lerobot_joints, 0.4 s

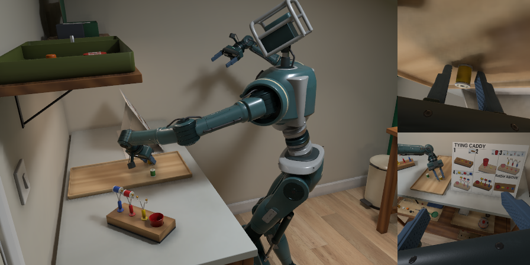R joints 64 78 -32 106 -51 66 -42, 447 -269 1235, 43 80 -42, 90 -41 16, 110. L joints 72 49 -86 56 -53 75 85, 550 304 875, 1 -65 -76, 100 0 1, 36. Torso joints 400. Base. Camera -316 1412 1536, 45 -82 -36, -88 -46 -4
{"right_j1.pos": 64.0, "right_j2.pos": 78.4, "right_j3.pos": -31.8, "right_j4.pos": 106.5, "right_j5.pos": -51.1, "right_j6.pos": 66.3, "right_j7.pos": -41.6, "right_grip.pos": 100, "left_j1.pos": 72.3, "left_j2.pos": 49.3, "left_j3.pos": -86.1, "left_j4.pos": 55.6, "left_j5.pos": -52.5, "left_j6.pos": 74.5, "left_j7.pos": 85.3, "left_grip.pos": 33, "t1.pos": 400.1, "forward.pos": 0.0, "left.pos": 0.0, "turn_left.pos": 0.0}

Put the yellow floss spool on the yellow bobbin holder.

{"right_j1.pos": 64.0, "right_j2.pos": 78.3, "right_j3.pos": -31.8, "right_j4.pos": 106.5, "right_j5.pos": -51.1, "right_j6.pos": 66.3, "right_j7.pos": -41.6, "right_grip.pos": 100, "left_j1.pos": 72.3, "left_j2.pos": 49.3, "left_j3.pos": -86.1, "left_j4.pos": 55.8, "left_j5.pos": -52.6, "left_j6.pos": 74.4, "left_j7.pos": 85.4, "left_grip.pos": 0, "t1.pos": 400.1, "forward.pos": 0.2, "left.pos": -0.1, "turn_left.pos": 0.0}
